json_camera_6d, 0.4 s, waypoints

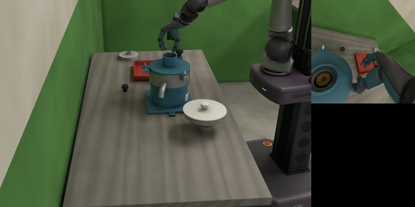R 59 -229 1653, 1 88 48, -80 -28 53, 36, tips 18 28 123, 24 78 125, 6 78 125, -10 40 66, -21 39 59. Base. Camera 784, 0 -88 -48
{"arm": {"position": [0.059, -0.229, 1.653], "rotation": [-0.601, 0.384, -0.701, -0.799, -0.282, 0.531], "gripper": 0.036, "thumb": [0.018, 0.028, 0.123], "index": [0.024, 0.078, 0.125], "middle": [0.006, 0.078, 0.125], "ring": [-0.010, 0.040, 0.066], "little": [-0.021, 0.039, 0.059]}, "base": [0.000, 0.000, 0.000]}

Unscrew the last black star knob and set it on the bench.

{"arm": {"position": [0.078, -0.216, 1.633], "rotation": [-0.603, 0.384, -0.699, -0.797, -0.283, 0.533], "gripper": 0.050, "thumb": [0.017, 0.013, 0.125], "index": [0.024, 0.078, 0.125], "middle": [0.006, 0.079, 0.125], "ring": [-0.010, 0.040, 0.066], "little": [-0.021, 0.039, 0.059]}, "base": [0.000, 0.000, 0.001]}
